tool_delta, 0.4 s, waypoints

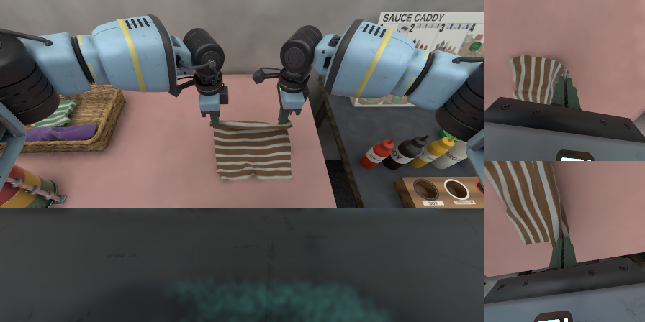R 123 437 400, -1 100 0, -2 0 100, 2. L -81 441 397, 0 100 1, -3 -1 100, 2. Base. Head 0 60. Camera 1354, 0 87 50, 100 0 0

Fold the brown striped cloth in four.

R499497509500500500501 L500498509501501501501 B500500500
